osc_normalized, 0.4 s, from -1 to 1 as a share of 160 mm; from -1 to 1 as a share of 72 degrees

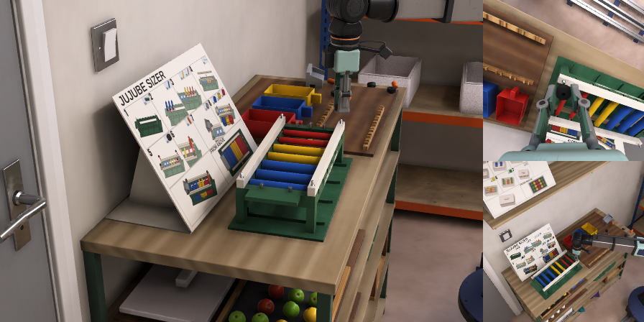R 607 -404 999, 0 0 -100, 77 64 0, 25. Base. Camera 1990 220 1526, -77 -50 -41, -54 84 -1

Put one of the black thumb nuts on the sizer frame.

[0.000, -0.001, -0.031, 0.000, 0.000, 0.000, 1.00, 0.000, 0.000, 0.000]
